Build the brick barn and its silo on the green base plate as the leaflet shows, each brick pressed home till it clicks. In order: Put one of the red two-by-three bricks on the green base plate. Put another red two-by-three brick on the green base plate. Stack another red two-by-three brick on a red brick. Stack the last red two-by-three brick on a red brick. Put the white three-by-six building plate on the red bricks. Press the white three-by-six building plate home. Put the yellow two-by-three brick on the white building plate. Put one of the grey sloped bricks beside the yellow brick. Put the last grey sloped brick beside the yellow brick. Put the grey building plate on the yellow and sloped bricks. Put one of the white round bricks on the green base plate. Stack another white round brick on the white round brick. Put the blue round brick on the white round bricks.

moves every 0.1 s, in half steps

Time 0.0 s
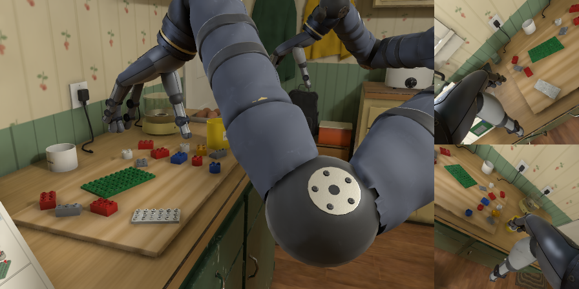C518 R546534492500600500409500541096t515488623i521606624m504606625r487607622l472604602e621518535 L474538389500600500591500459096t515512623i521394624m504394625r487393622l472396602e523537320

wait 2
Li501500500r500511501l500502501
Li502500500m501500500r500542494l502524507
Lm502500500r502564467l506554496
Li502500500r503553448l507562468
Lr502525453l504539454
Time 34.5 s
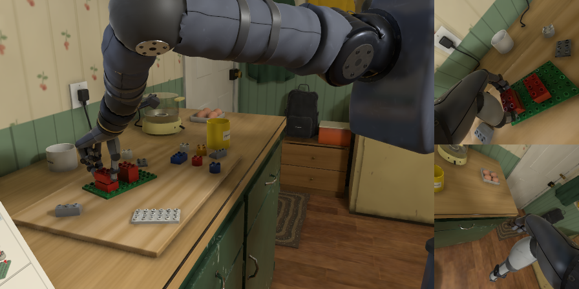C518 R597534545500600500451500587096t515488623i521606624m504606625r487607622l472604602e682518535 L434581446500600500582500443041t515482624i524426625m506426625r490458556l478458551e479496365

L501502503
L497502503
L496502500
L495502496
L500502494
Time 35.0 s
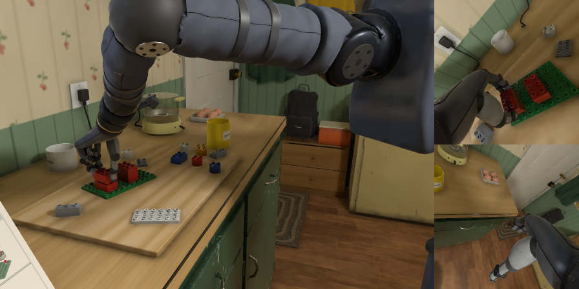C518 R597534545500600500451500587096t515488623i521606624m504606625r487607622l472604602e682518535 L433582446500600500582500443041t515482624i524426625m506426625r490458556l478458551e479496365

L504504495
L504512500
L501522503
L501528503501500498500
L499532502
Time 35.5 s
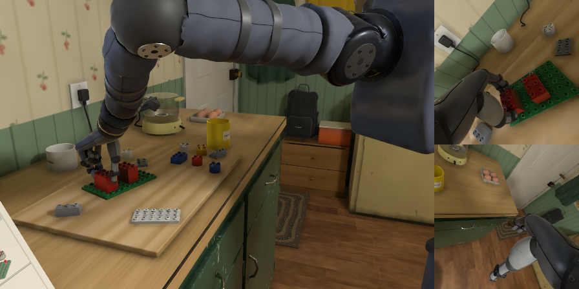C518 R598534545500600500451500587096t515488623i521606624m504606625r487607622l472604602e682518535 L434583446500600501582501443041t514483624i524427625m506426625r490458556l478458551e479497365

hold
L501524503
L499512502
L499502502
L501500503
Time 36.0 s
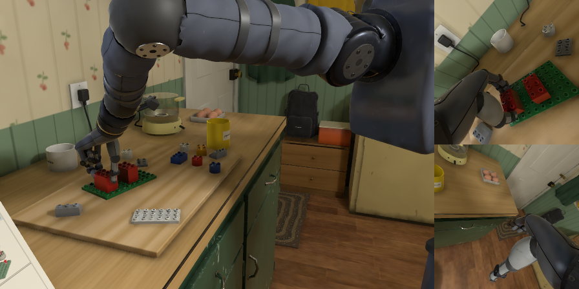C518 R597534545500600500451500587096t515488623i521606624m504606625r487607622l472604602e683518535 L434583446501600501582500443041t514483624i524427625m506426625r490458556l478458551e479496365

hold
hold
Lt503467491i498516496m500515495r500499500
Lt501483497i499508498m500508498
L498500499t500501500i501500500m499500500r500501500
L498500499499500502500t500502500i500498500m500498500r500501500
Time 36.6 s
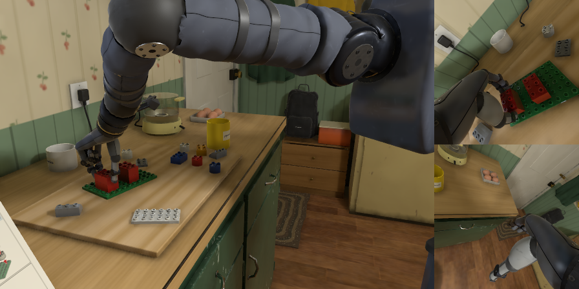C518 R597534545500600500451500587096t515488623i521606624m504606625r487607622l472604602e682518535 L434583446501600501582500443044t514485624i524426625m506425625r490458556l478458551e479496365

L500498500t500503500i500497500m500497500
L500486500t500503500i500496500m500496500
L500474500t500507500i500492500m500492500r500501502l500501502
L506466496t500511500i500487500m500487500r500501506l500501503
L513466490t501509500m500490500l501502506
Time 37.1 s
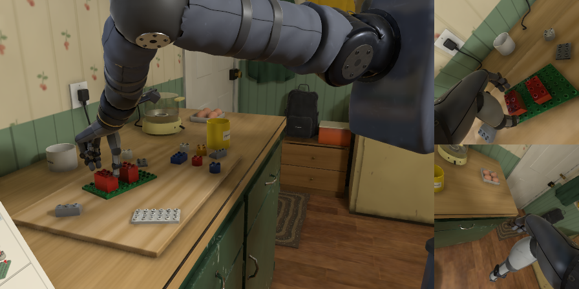C518 R597534545500600500451500587096t515488623i521606624m504606625r487607622l472604602e682518535 L434577446500600501582501443065t514494625i524414626m506414625r490460560l478459553e480493364

L518472484t501505500l500501503
L519484482r500500502
L513492490r500500502l500500502
L503498497t500499500
Lr500500502
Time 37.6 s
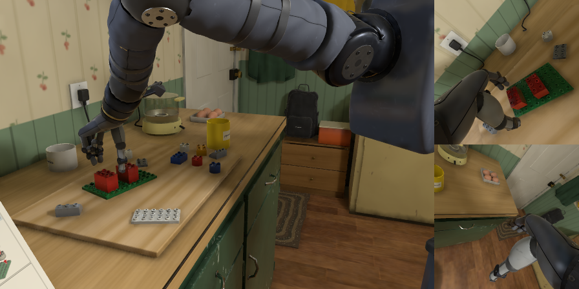C518 R597534545500600500451500587096t515488623i521606624m504606625r487607622l472604602e682518535 L437574443500600501582501443071t515497624i524410625m506411625r490460564l478460557e483487362

Lr500500502l500500502
hold
Lt500502500i499497500m500505499
Lt500507500i497492500m499522491l501501501
Lt500512500i494489500m499541470
Lt500514499i494488499m500539455r500500501
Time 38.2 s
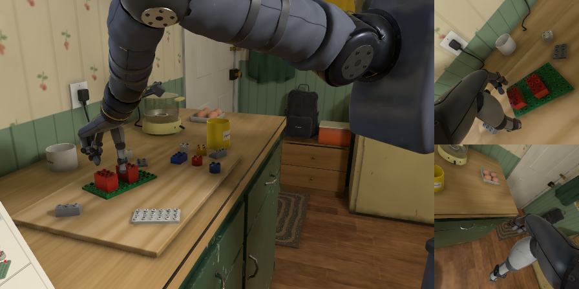C518 R597534545500600500451500587096t515488623i521606624m504606625r487607622l472604602e682518535 L437574443500600501582501443069t515503625i521402626m505434615r490460565l479461559e483487362

Li494492498m501522460
Lm501506478
Lm501501492
Li500498499
Lm500500499
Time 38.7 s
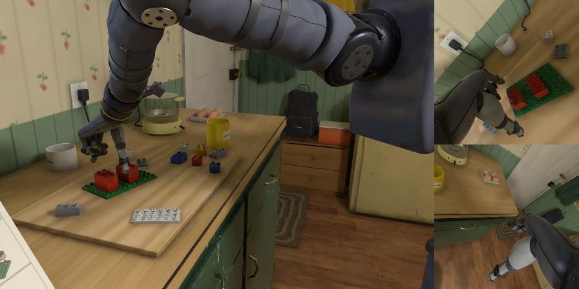C518 R597534545500600500451500587096t515488623i521606624m504606625r487607622l472604602e682518535 L437574443500600501582501443069t515512623i515398625m506457574r490460566l479461560e483487362

hold
hold
L518498484500514500500t500490501i500506500
L539498464498532499500i500509500
L560506445498548499500
L576516432500560500500t500494500
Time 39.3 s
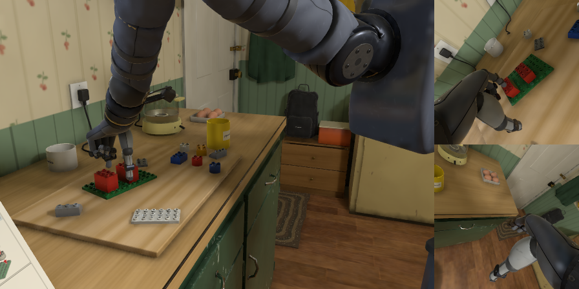C518 R597534545500600500451500587096t515488623i521606624m504606625r487607622l472604602e682518535 L447575435500600500564500423055t515502624i515408625m506456574r490460566l479461560e488477361

L581520426500568500500t500492501i500505501r500500499
L581524426500568500500t500497500i499500500r499500500
L576526434501564498500i500499500
L569524440500556496500
L553518451499542497500i500499500
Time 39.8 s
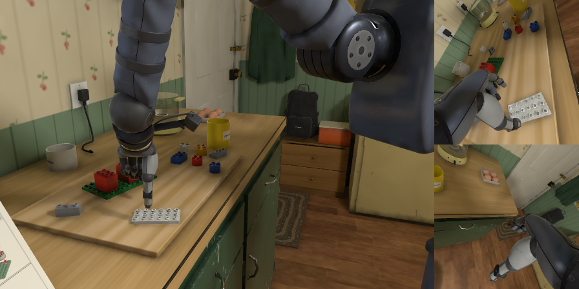C518 R597534545500600500451500587096t515488623i521606624m504606625r487607622l472604602e682518535 L466581417500600500514500401051t515498624i515408625m506456574r490460566l479461560e491460373

L536512465499530497500r501500500
L520508484
L507504494498506499500
hold
L500500500500500500500
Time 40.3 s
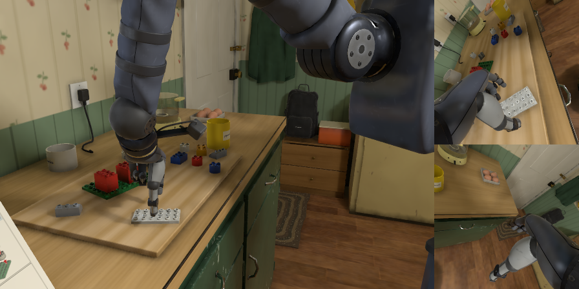C518 R597534545500600500451500587096t515488623i521606624m504606625r487607622l472604602e682518535 L470582414500600499503499400051t515498624i515408625m506456574r491460566l479461560e490460374

hold
L500502500t500499499i500503499
L498514499t500494494i500504496
L496526498502500501500t500493493i500505495
L496538498t500495493i500505492
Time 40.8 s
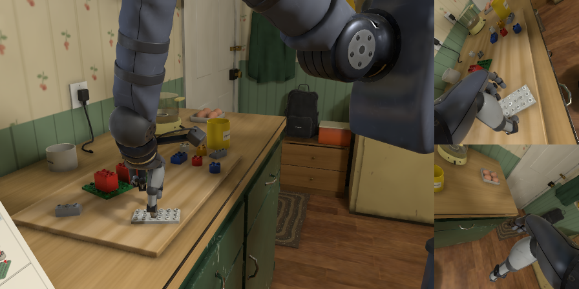C518 R597534545500600500451500587096t515488623i521606624m504606625r487607622l472604602e682518535 L469586414500600500504500400042t515492618i515413621m506456574r491460566l479461560e489463373

L498542499t500495491i500504492
L500540500t500495491i500504492
L500534500t500494492i500504493
L500522500t501494495i501505493
L501512498t501495497i501505496
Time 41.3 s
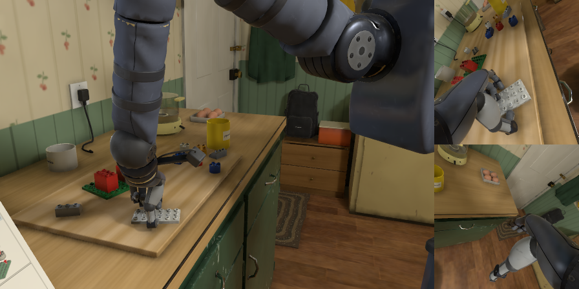C518 R597534545500600500451500587096t515488623i521606624m504606625r487607622l472604602e683518535 L469594414500600501504501400030t516484607i516421608m506456574r491460566l479461560e485472369

L499510497t501496498i501506498
L498508499t501495500i501505500
L499508497t500499500i500502500
Lt500496499i501504499m500500498r499500498l500500498
L499510497t500493499i501507499m500500497r500500497
L499508497t500492499i501508499m500500497l501500497
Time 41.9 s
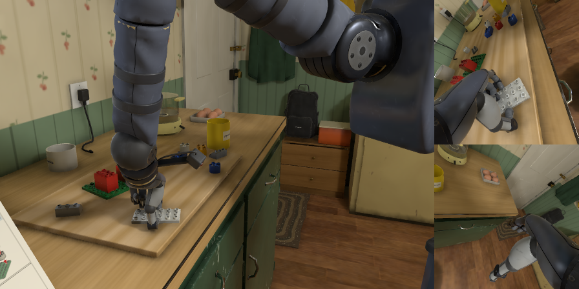C518 R597534545500600500451500587096t515488623i521606624m504606625r487607622l472604602e683518535 L469594414500600501504501400026t516481606i516423607m506456572r490460564l479461558e485473369

L500498500i501508499m500500497r500500497
L498488499m500500497r500500497l501499497
L493472506500496500500m500500497
L489460515500490500500m500500497r500500497l500500498
L473458538500474496500m500500497r500500497l500500498
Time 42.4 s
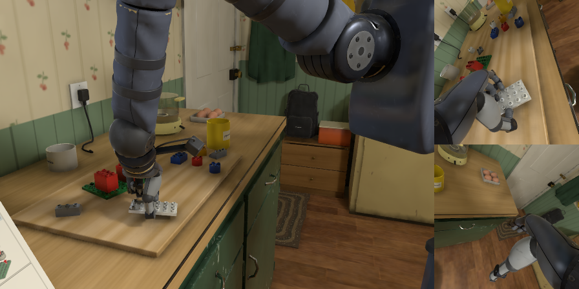C518 R597534545500600500451500587096t515488623i521606624m504606625r487607622l472604602e682518535 L467588416500600500509500400026t516481607i516424607m506456568r490460560l479460554e487468370

L451458564501458492500
L432460584502444490500m500500497r500499498l500499498
L423462594505438489500
L420464596507434488500
L422466597508432491500m500499498r499499499l500499499
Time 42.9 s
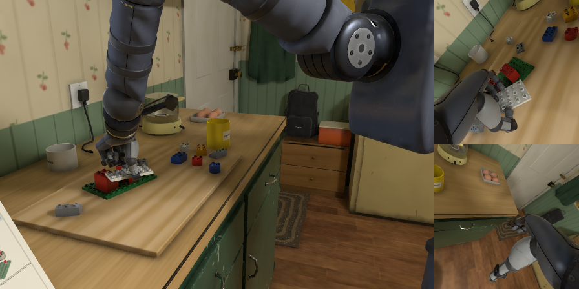C518 R597534545500600500451500587096t515488623i521606624m504606625r487607622l472604602e682518535 L451579437509599505554500416026t516481607i516424607m506456564r491459558l479459552e485468374

L432472584508440491500
L445482568510452491500
L463500541508470497500t501492498r500499499
L482514521504486500500
L495514507
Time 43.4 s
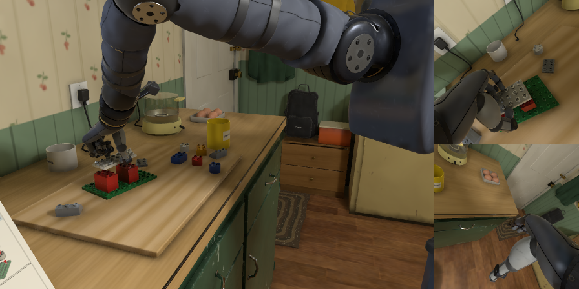C518 R597534545500600500451500587096t515488623i521606624m504606625r487607622l472604602e682518535 L439577452511598515581500441026t516481607i516423607m506455563r490458556l478459551e480486368

hold
hold
hold
L503508497499502508500
L504514495496502516500t501488497i502512496m500500501
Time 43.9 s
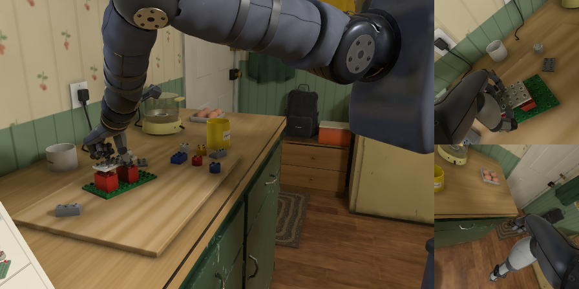C518 R597534545500600500451500587096t515488623i521606624m504606625r487607622l472604602e683518535 L439579452507599514580503441026t516481607i516423608m506455563r490458556l478459551e480488368

L505516498497502512500t502482494i503518493
L502514501t502481494r500499500
L499512502i503519493
L497506501m500500499
L500504500500496500500
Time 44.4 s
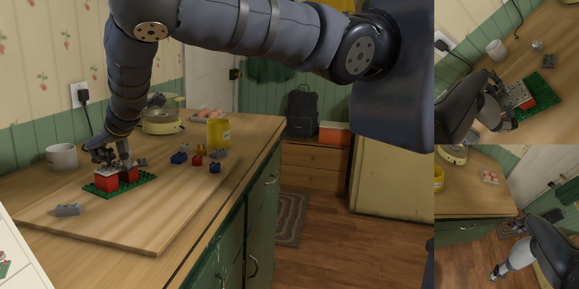C518 R597534545500600500451500587096t515488623i521606624m504606625r487607622l472604602e682518535 L439582452504599514580505440026t518480607i517423608m506455563r490457556l478459551e479492367

L502502496500494500500
L503504497500502500500
L503504499500510500500
L501504503500506500500
L498504504500496500500
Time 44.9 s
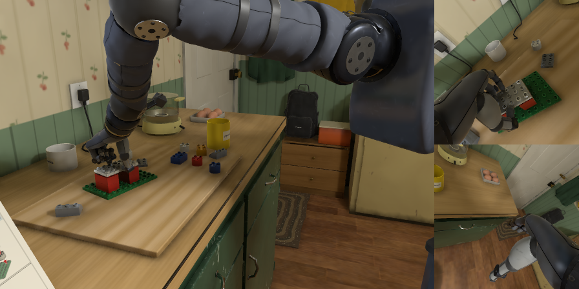C518 R597534545500600500451500587096t515488623i521606624m504606625r487607622l472604602e682518535 L439582452504599514579505439026t518480607i517423608m506455563r490457556l478459551e479491367

L497504503500492500500
L496504498
L500504496500502500500
L502506494500508500500
L504506500
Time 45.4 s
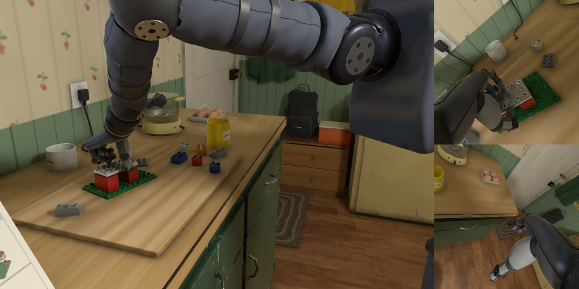C518 R597534545500600500451500587096t515488623i521606624m504606625r487607622l472604602e683518535 L439582452504599514579506439026t519480607i517423608m506455563r490457556l478459551e479491367

L505506504498498499500
L503516503
L500526500
L499534497
L498542499499500497500
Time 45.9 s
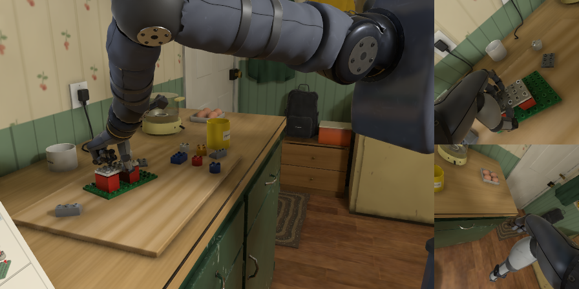C518 R598534545500600500451500587096t515488623i521606624m504606625r487607622l472604602e682518535 L439583452502599514580507440025t518480605i517424606m506455563r490457556l478459551e479493367

L498548499
L499548497
L499548497
L499542497
L500514500t501485495i502513497
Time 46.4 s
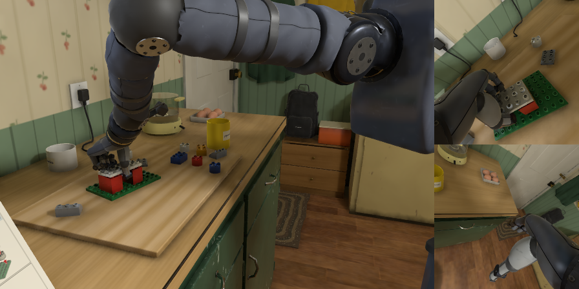C518 R598534545500600500451500587096t515488623i521606624m504606625r487607622l472604602e683518535 L439586452502599514580507440011t518472604i518436603m506455561r490457556l478459551e478496367

L502494496t501485495i501510498
L501492498
L503494499t502485494i502513496r500500499
Lt502485494i503515494
Li503516493
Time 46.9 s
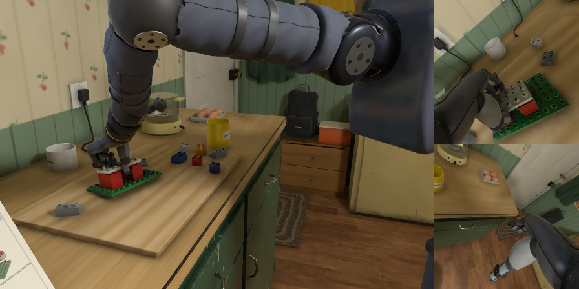C518 R597534545500600500451500587096t515488623i521606624m504606625r487607622l472604602e682518535 L439584452503599514580506440007t518467605i519435606m506455563r490457556l478459551e479494367

hold
hold
Lt501487495i502515493
L498504499500500500500t501494498i501507497
L499504497t500501500i501500500
Lt500502501i501498500
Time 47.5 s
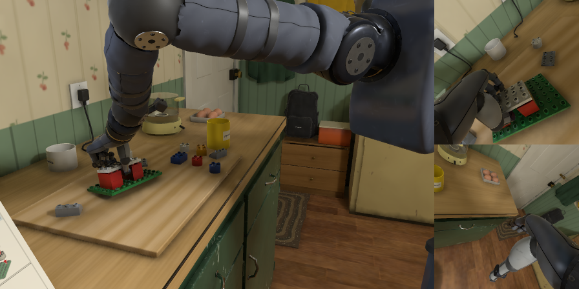C518 R597534545500600500451500587096t515488623i521606624m504606625r487607622l472604602e682518535 L439584452503599514580506440008t518468605i518435606m506455562r490457556l478459551e479494367

L502504496t500502500i500497500
L503504497t499504501i499497500
L503504497t499510501i498491501m500500502r500501502l500501502
L503502497t498518506i497482512m500501509r500502506l500501503
L503500497t498524515i498479519m500500508r500501504l500501503
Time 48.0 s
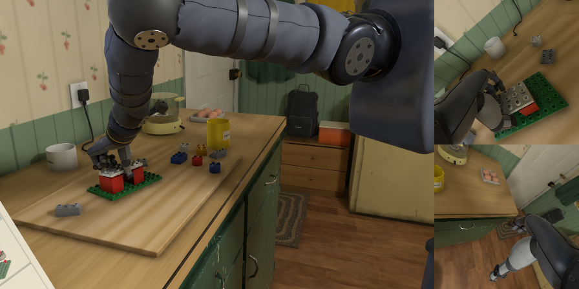C518 R597534545500600500451500587096t515488623i521606624m504606625r487607622l472604602e682518535 L440585451503599514580506440024t517479608i516424610m506455565r490458558l478459553e479494367

L505500498t496530515i499486515m500500506r500503504l501501505
L506500496t498518511m500501505r500502504
L506502496t501501503m500501506l501501504
L504504495t502493501l500500502
L506506496t501493500m500500505r500500502l500500502
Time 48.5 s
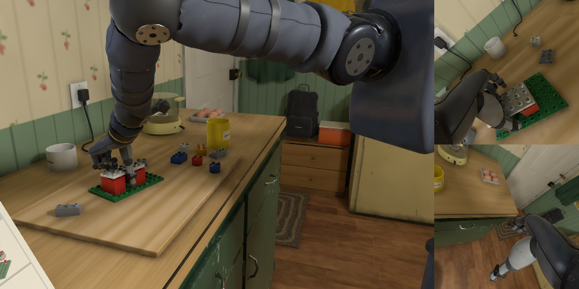C518 R597534545500600500451500587096t515488623i521606624m504606625r487607622l472604602e682518535 L441585450503599514580506440051t515499624i515410625m506457573r490461564l479461558e479492366

L506506496l500500501
L506508496r500499501
L506508496r500499501
hold
hold
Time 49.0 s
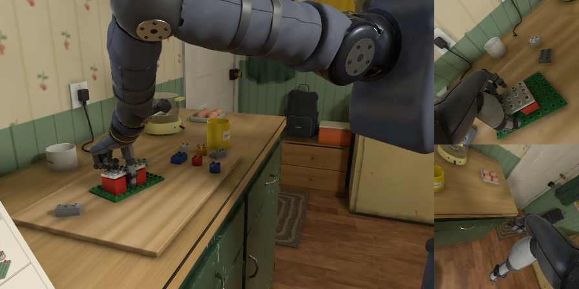C518 R597534545500600500451500587096t515488623i521606624m504606625r487607622l472604602e682518535 L442584450503599514580506440049t515497624i515410625m506456575r490460566l479461559e480492366

hold
L503502497t500504500i500496500
L504494495500500500500
L507490494m500501500
L508486492
L509476495m500500498
